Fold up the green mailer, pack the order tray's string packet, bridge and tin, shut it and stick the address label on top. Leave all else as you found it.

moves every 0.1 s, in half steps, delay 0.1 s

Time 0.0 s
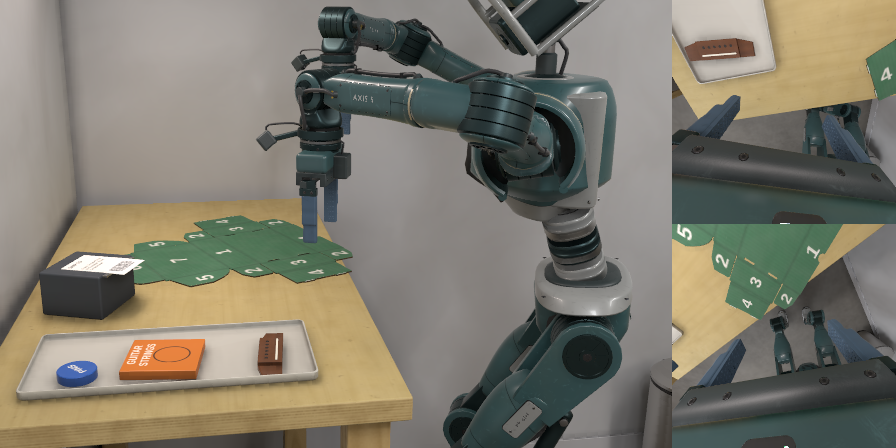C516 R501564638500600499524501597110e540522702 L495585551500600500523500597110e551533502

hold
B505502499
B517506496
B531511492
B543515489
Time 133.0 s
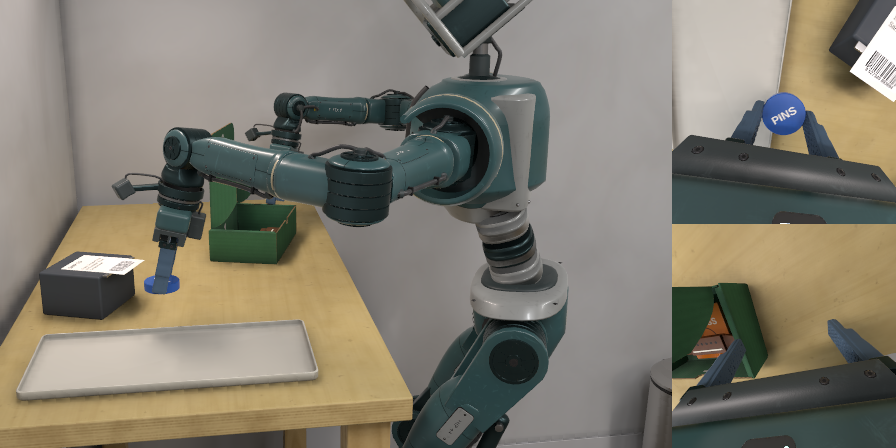C516 R465611694483597483511519598110e537567745 L434604544476597497490500599052e507556501

L553494604500508500500
L553492602500508498500
L551492602502508498500
L551492602502508500500e448484544
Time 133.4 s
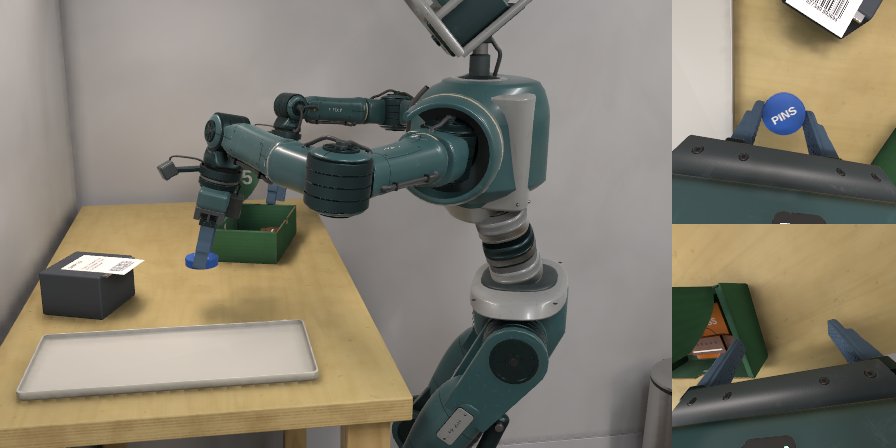C516 R465611694483597483511519598110e537567745 L446602567476597498496501600052e500555506

L551492602500508500500e442480552
L551492602500508500500e438482564
L549494604502508498500e437484572
L545492604502508498500e437484586
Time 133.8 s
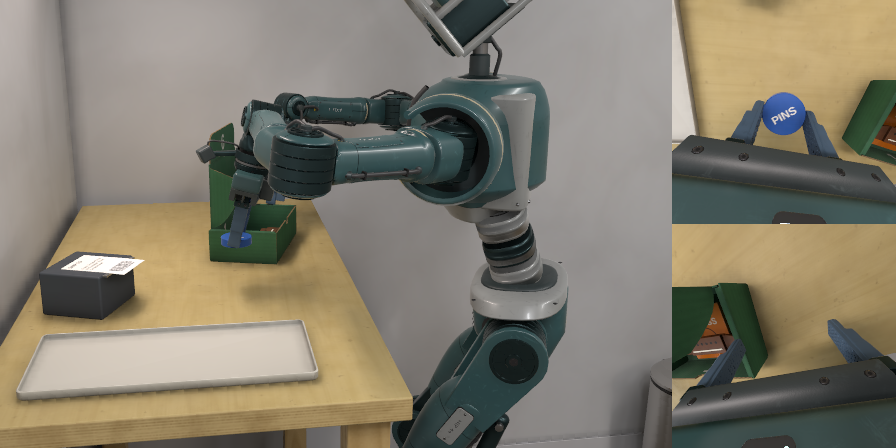C516 R465611694483597483511519598110e537567745 L458600590476597500502501600052e488551517

L533494608502506500500e439484598
L521500612502504500500e445484608
L515502614500504500500
L513500614500506500500
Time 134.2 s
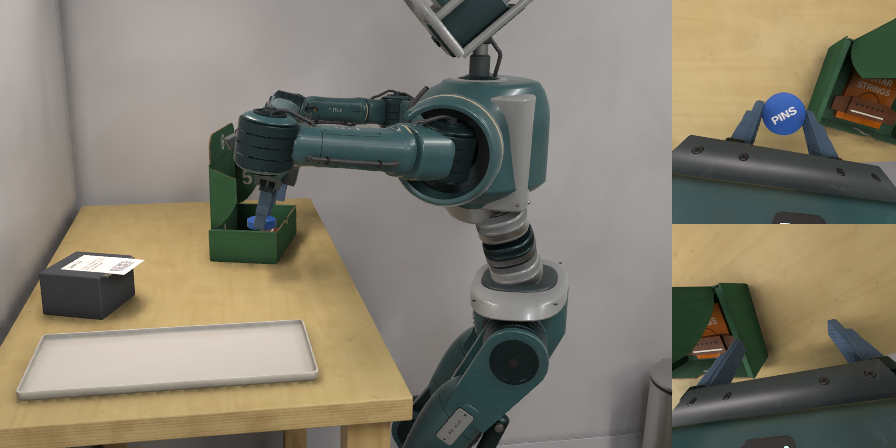C516 R465611694483597483511519598110e537567745 L466599614476597501506500600052e474548538

L511500614502506500500
L507500612502506500500
L487504604
L461510592
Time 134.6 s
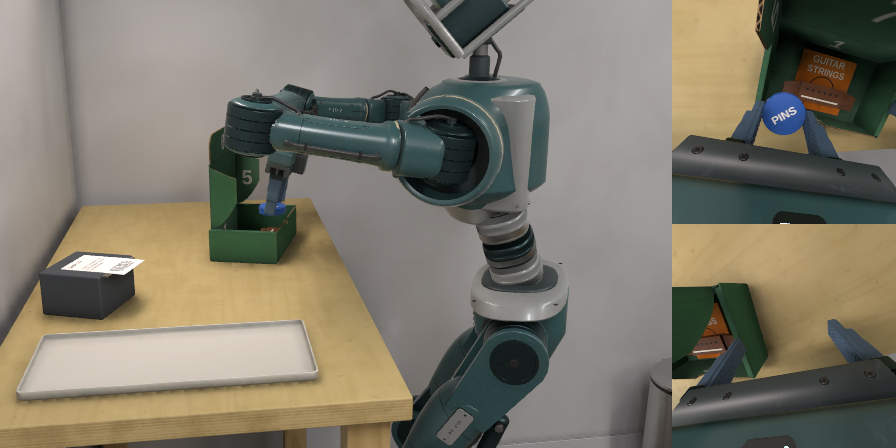C516 R465611694483597483511519598110e537567745 L468599639477597502510500600052e468546564

L428518565502502500500
L408530537
L428562515
L462590506500502502500
